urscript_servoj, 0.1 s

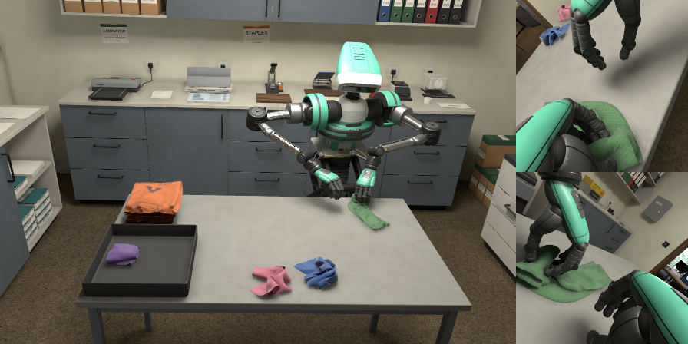R joints 18 91 -28 126 78 -17 0, 473 -235 60, 28 21 -94, 75 57 35, 26, tips 15 27 124, 21 67 125, 4 67 125, -13 68 121, -27 70 110. L joints 93 20 -96 103 59 -58 46, 457 -99 29, -6 5 -100, -71 70 8, 25, tips 15 -27 124, 21 -66 125, 4 -68 125, -13 -67 122, -28 -69 109. Torso joints 215. Base. Camera 2064 -1025 1012, -87 23 -44, 24 97 3
servoj([0.3132, 1.5809, -0.4971, 2.1954, 1.3636, -0.2886, 0.0042]) # right
rq_move(187) # right
set_thumb([0.015, 0.027, 0.124]) # right
set_index([0.021, 0.067, 0.125]) # right
set_middle([0.004, 0.067, 0.125]) # right
set_ring([-0.013, 0.068, 0.121]) # right
set_little([-0.027, 0.070, 0.110]) # right
servoj([1.6171, 0.3530, -1.6811, 1.7911, 1.0329, -1.0208, 0.8071]) # left
rq_move(188) # left
set_thumb([0.015, -0.027, 0.124]) # left
set_index([0.021, -0.066, 0.125]) # left
set_middle([0.004, -0.068, 0.125]) # left
set_ring([-0.013, -0.067, 0.122]) # left
set_little([-0.028, -0.069, 0.109]) # left
set_torso([0.215])
set_base([0.000, 0.000, 0.0000])

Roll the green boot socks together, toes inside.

servoj([1.6029, 0.3763, -1.6818, 1.8226, 0.9617, -0.9858, 0.8453]) # left
rq_move(172) # left
set_thumb([0.015, -0.025, 0.124]) # left
set_index([0.021, -0.068, 0.125]) # left
set_middle([0.004, -0.072, 0.126]) # left
set_ring([-0.013, -0.069, 0.122]) # left
set_little([-0.028, -0.071, 0.109]) # left
set_base([0.000, 0.000, -0.0001])
